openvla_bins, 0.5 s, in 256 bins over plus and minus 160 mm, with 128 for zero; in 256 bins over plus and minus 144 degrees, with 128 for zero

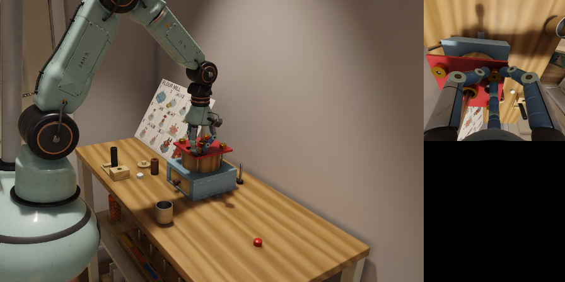R -44 24 1237, -5 93 36, -98 2 -18, 21, tips 0 -18 146, 16 10 146, -17 9 147. Base. Camera 641, 5 -93 -36

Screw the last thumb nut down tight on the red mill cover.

128 128 128 128 133 130 9 128 132 126 123 125 124 133 126 124 128 128 128
